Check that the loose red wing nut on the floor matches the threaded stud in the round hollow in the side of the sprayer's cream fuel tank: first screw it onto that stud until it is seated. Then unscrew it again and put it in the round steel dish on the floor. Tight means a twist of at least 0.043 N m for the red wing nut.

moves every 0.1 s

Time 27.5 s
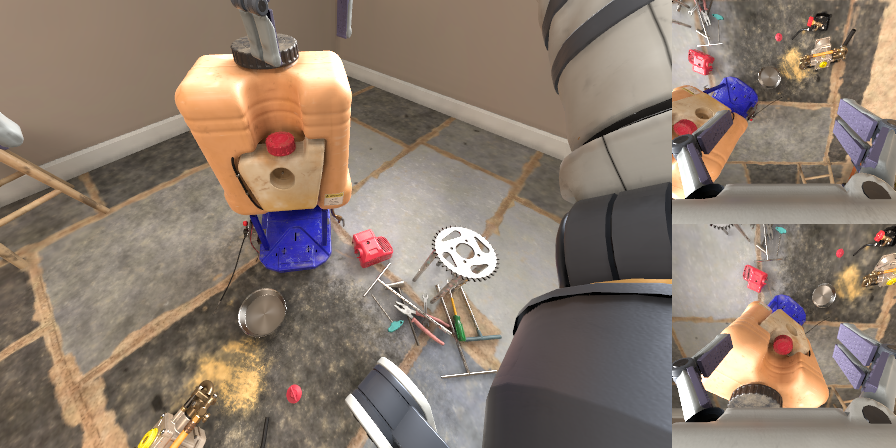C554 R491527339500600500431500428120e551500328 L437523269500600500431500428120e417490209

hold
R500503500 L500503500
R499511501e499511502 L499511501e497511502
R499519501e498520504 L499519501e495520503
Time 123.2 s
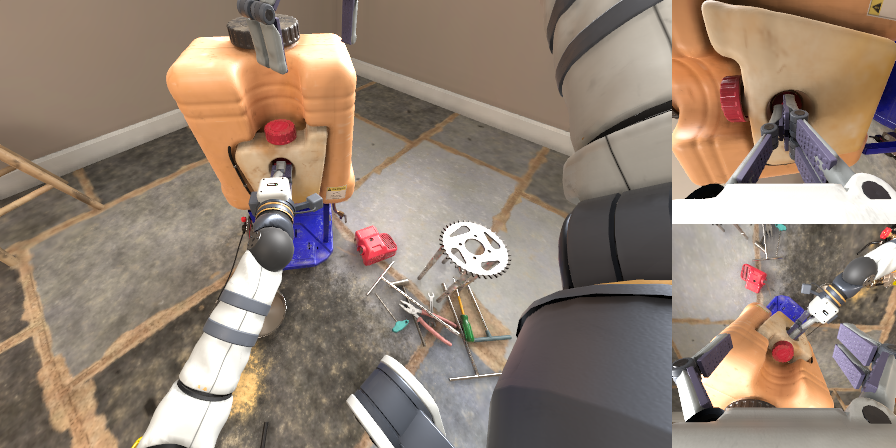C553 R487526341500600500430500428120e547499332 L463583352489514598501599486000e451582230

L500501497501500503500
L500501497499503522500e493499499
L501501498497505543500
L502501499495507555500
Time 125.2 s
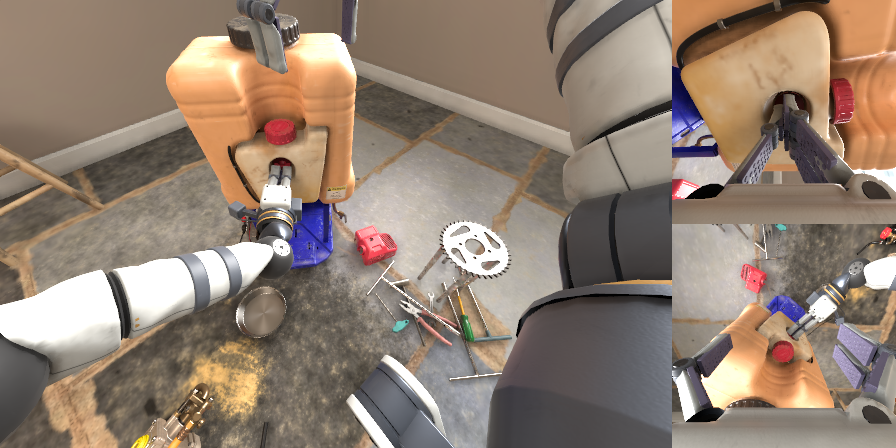C553 R487526341500600500430500428120e547498332 L463586351490511599513402512000e436541250

L503500502504495456500e493524490
L503499501506494444500
L503498501506493441500
L503498502506493441500e500531486
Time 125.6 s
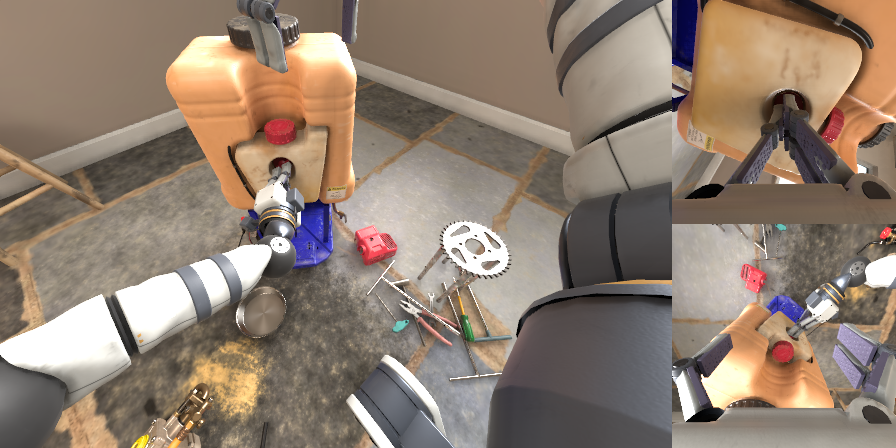C553 R487526341500600500430500428120e547498332 L464585351489511599448415504000e433551245

L502499502506493440500
L501498502506493441500
L500497502506493441500e508529486
L500497501506493441500
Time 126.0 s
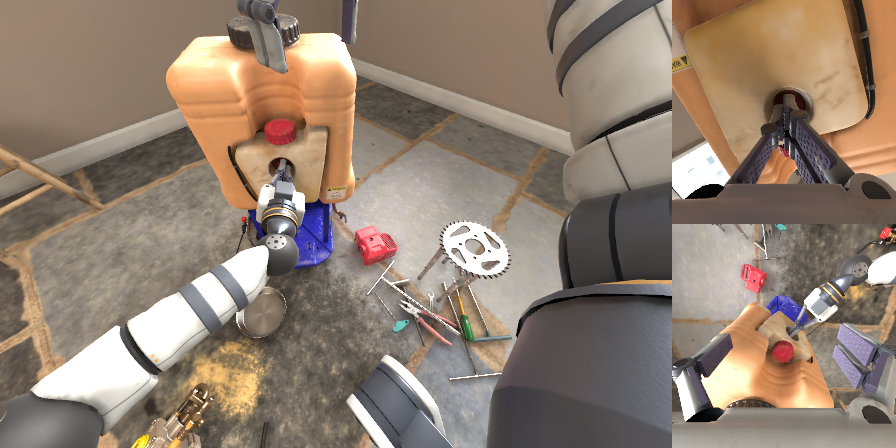C553 R487526341500600500430500428120e547498332 L465585351489512599402480492000e435563240

L499497501506492441500
L498498502506492441500
L497498502506493441500e520527487
L497499502506493442500
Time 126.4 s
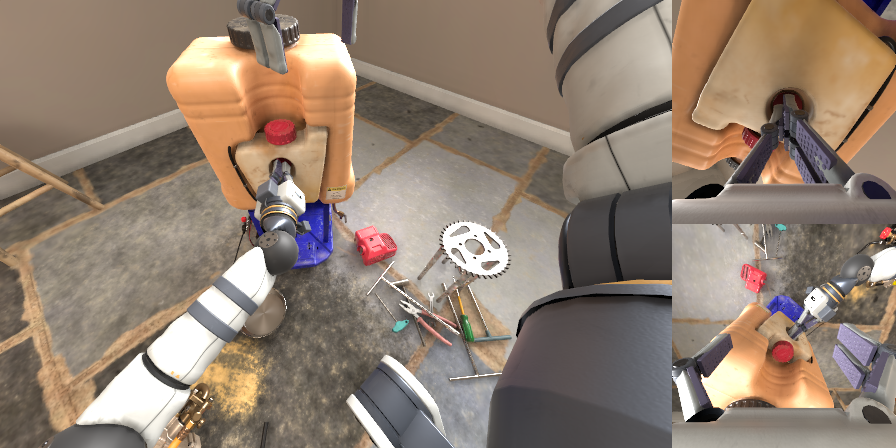C553 R487526341500600500430500428120e547499332 L465584352489512599420558484000e440573235

L497499502506493442500
L497500502506492441500
L497501501506493445500
L498501499504495464500
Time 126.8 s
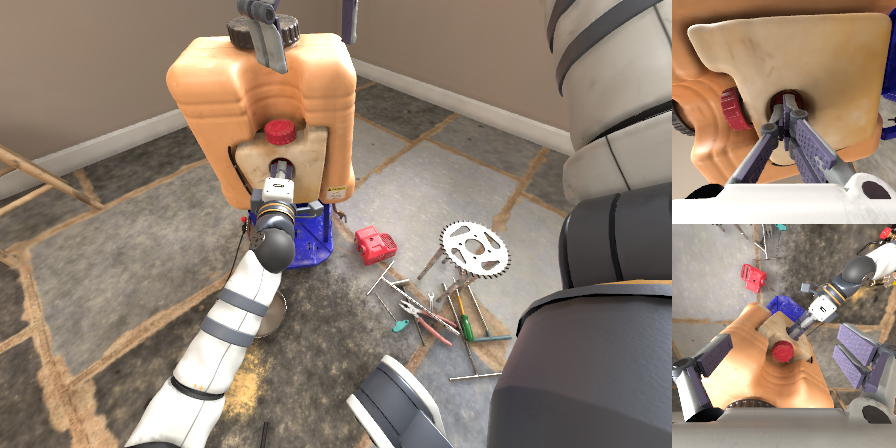C553 R487526341500600500430500428120e547499332 L464583352489513599487598486000e450581231

L499501497502498485500
hold
L500501498
hold
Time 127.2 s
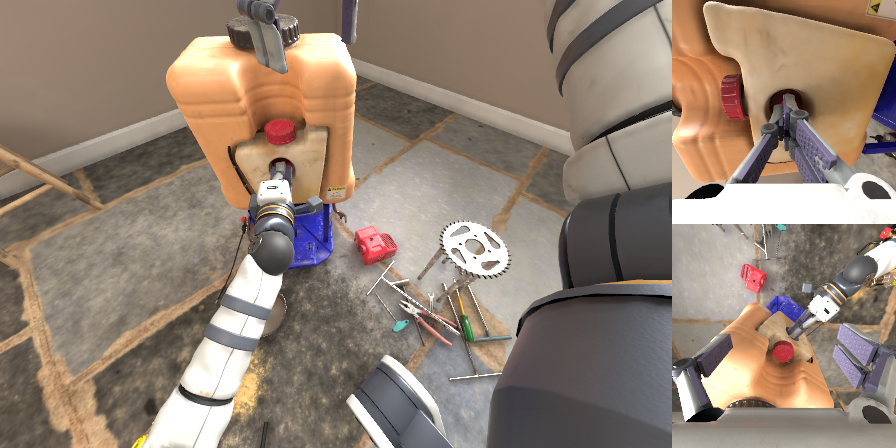C553 R487526341500600500430500428120e547499332 L463583351489512599501599488000e452583229

hold
hold
L500500500498503522500e492496502
L501500500497505545500
